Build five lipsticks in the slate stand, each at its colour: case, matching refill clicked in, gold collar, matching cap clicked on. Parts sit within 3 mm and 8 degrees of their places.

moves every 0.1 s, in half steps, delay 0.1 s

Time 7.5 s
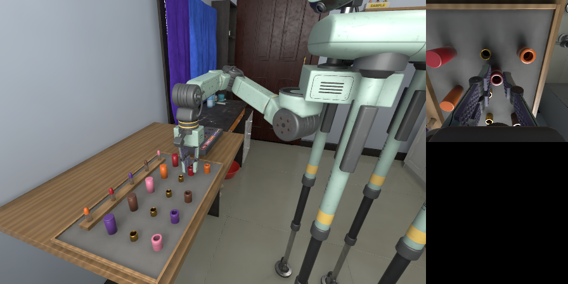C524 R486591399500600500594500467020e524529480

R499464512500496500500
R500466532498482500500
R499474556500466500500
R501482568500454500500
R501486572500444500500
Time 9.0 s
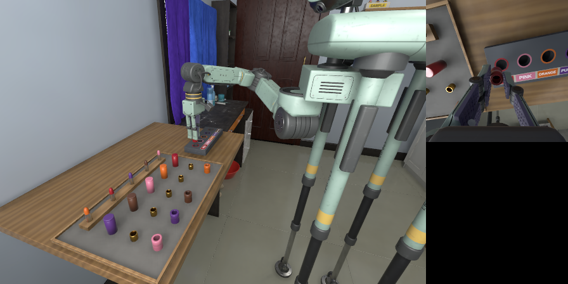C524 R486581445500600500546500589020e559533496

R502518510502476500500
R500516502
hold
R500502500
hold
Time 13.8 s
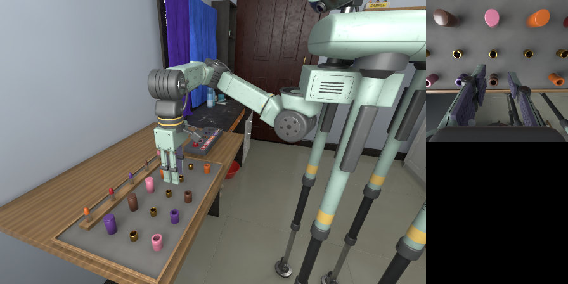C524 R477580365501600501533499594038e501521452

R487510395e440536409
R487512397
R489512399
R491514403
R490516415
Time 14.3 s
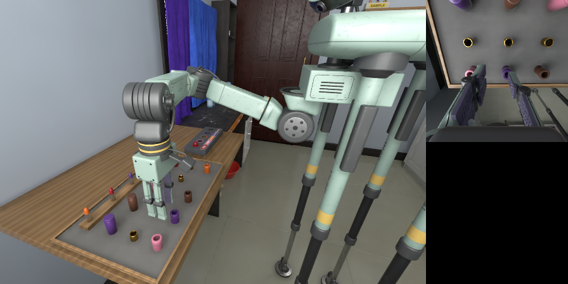C524 R475582339501600501533499594038e491526431

R491518443
R494518466
R497512488
hold
hold
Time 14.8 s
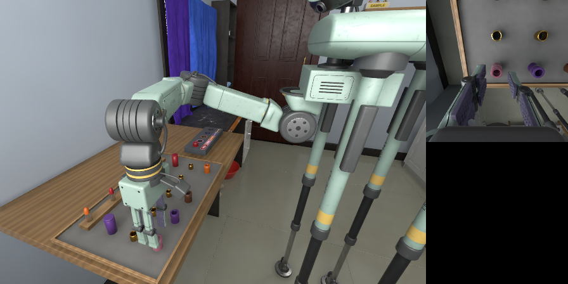C524 R474586328500600500533499594038e487529417

R500500500
R500502500
R500512500
R500522500
R500528500
R500524500
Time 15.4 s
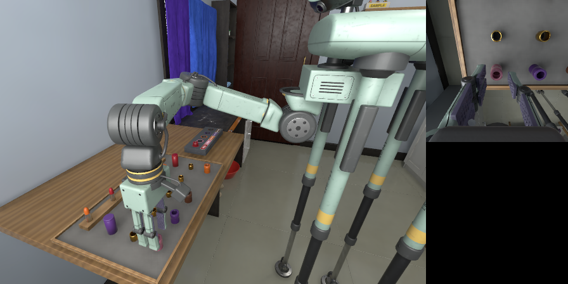C524 R474589328500600500533500594038e487530418

R500516500
hold
hold
hold
R500500500500500500478
hold
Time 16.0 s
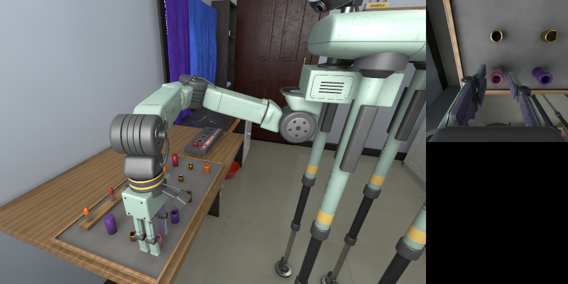C524 R474592328500600500533500594038e487531418

hold
hold
hold
hold
hold
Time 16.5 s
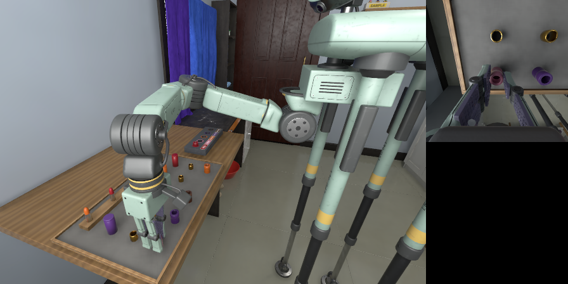C524 R474593328500600500533500594021e487531418

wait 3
R500492500
R500476500
R501458512
R503442530
R507446556
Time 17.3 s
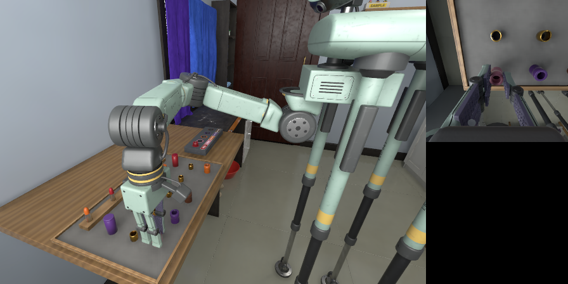C524 R474588329500600500533500594020e487529419

R512460585
R513476603
R513488607
R515494609
R515496609
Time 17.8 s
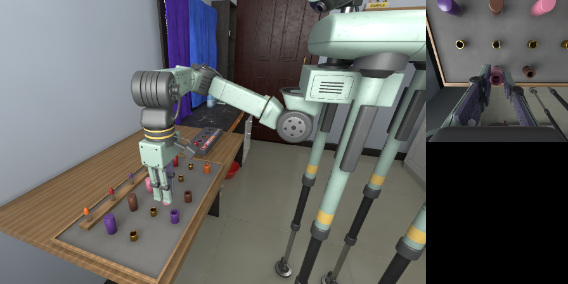C524 R476578352499600499533501594020e494525441

R515496609
R515498609
R515500609
R515502611
R515502609
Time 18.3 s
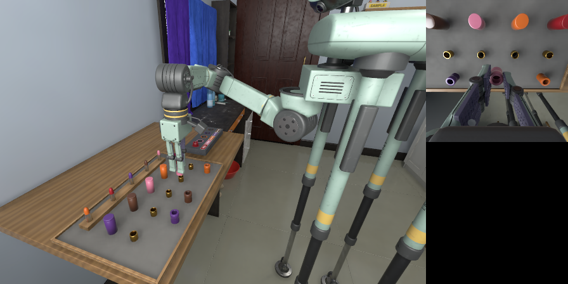C524 R480577381499600500533501594020e509528467

R515502609
R515502609e585516566
R515502607e599490557
R515504609e602492551
R515504609e594512545
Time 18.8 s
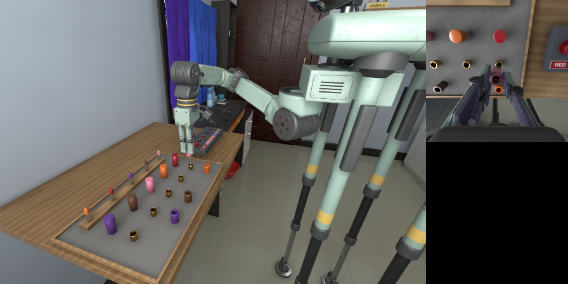C524 R484577411500600500533500594020e533531486

R513504607e592504534
R513504607e595490525
R515506607e587502520
R515508607e577514516
R511512597e574494508
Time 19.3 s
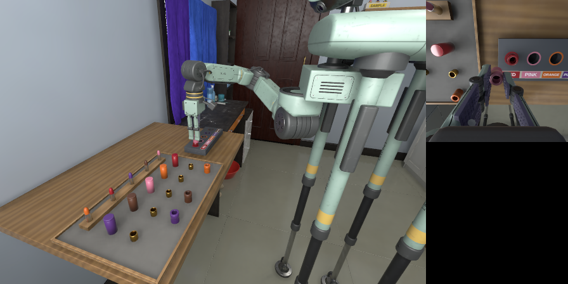C524 R488579444500600500533500594020e563534496

R510516579e556486501
R507518552
R503522524
R500518506
R500508500500500500500
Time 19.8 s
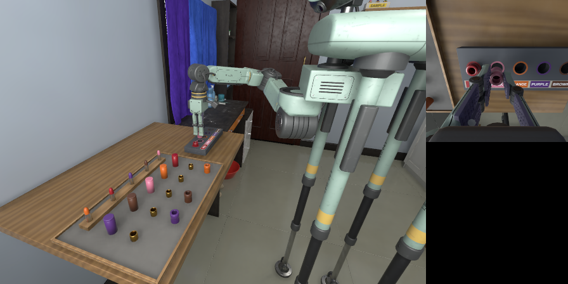C524 R490583459500600500533500594020e571534497

hold
hold
R500506500
R500512500
R500518500
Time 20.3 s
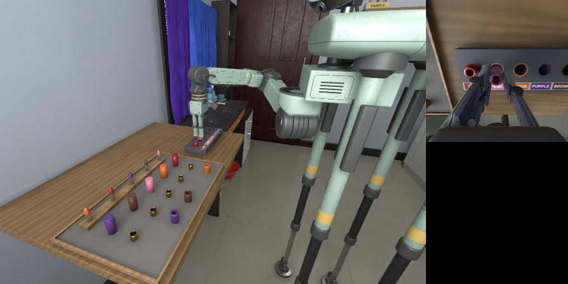C524 R490585459500600500533500594020e571534497

R500520498
R500518498
R500516500
R500512500
R500508500
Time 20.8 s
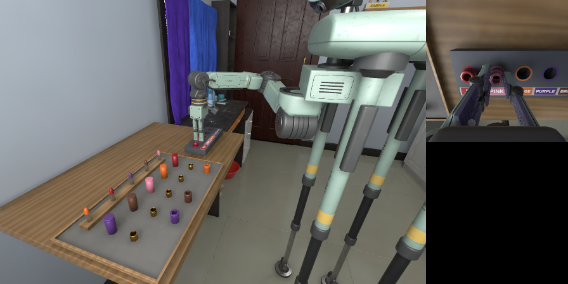C524 R490589459500600500533500594020e571537498

hold
hold
R500500500500500500517
hold
hold
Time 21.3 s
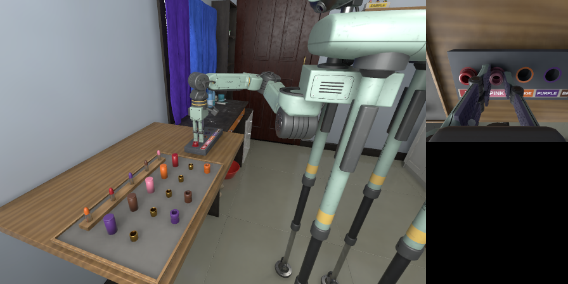C524 R490591459500600500533500594023e571537498

hold
hold
hold
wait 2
R500486500
R500472498
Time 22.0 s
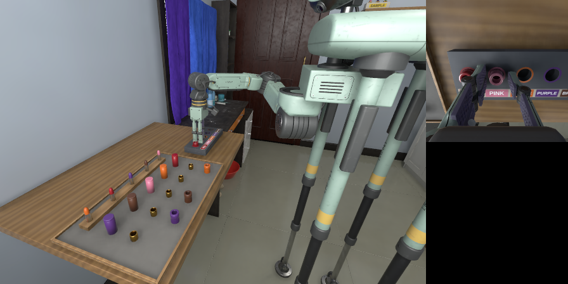C524 R490590459500600500533500594038e571537498

R500454490
R503446474
R509458442
R514478415
R517490401
